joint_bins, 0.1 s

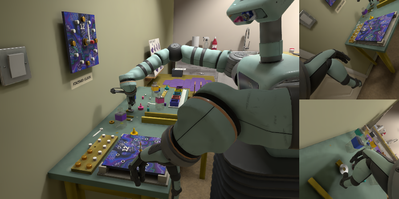R joints 105 50 -109 74 -131 109 -78, 600 -306 17, 0 0 -100, -5 -100 0, 22, tips 13 15 90, 13 64 91, 5 37 62. L joints 93 122 -86 122 130 -52 -2, 417 395 143, -1 0 -100, -86 50 0, 66, tips 12 0 104, 17 -79 105, 3 -79 105. Torso joints 187. Base. Camera 399 702 430, 9 -94 -34, -100 -10 -1

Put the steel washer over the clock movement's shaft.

127 128 128 128 128 127 129 72 128 128 128 128 128 128 128 128 128 128 128 128 128 128 128 128 211 128 128 128 128 128 128 128 128 128 128 128 128 128
